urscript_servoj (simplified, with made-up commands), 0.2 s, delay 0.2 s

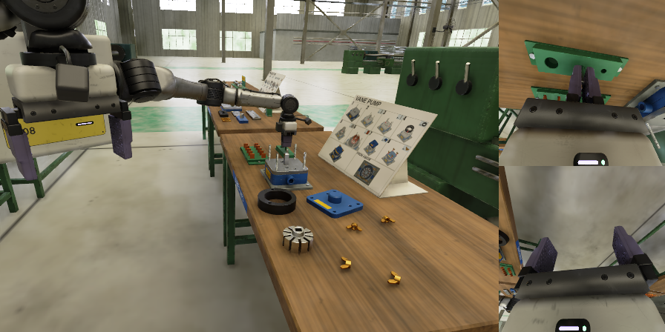R joints 105 26 -88 94 -76 98 -110, 519 -77 1131, 0 0 -100, 0 -100 0, 94. L joints 116 117 -115 67 80 -84 10, 111 838 873, 0 0 -100, 84 -55 0, 7. Torso joints 303. Camera 911 -175 1256, -66 66 -36, 70 72 2
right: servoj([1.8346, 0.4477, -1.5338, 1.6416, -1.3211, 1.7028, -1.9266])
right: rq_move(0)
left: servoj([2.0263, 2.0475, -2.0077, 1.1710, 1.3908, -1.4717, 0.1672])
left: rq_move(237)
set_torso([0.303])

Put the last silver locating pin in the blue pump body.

left: servoj([1.9930, 2.0477, -1.9401, 1.1964, 1.3885, -1.5149, 0.1788])
left: rq_move(255)
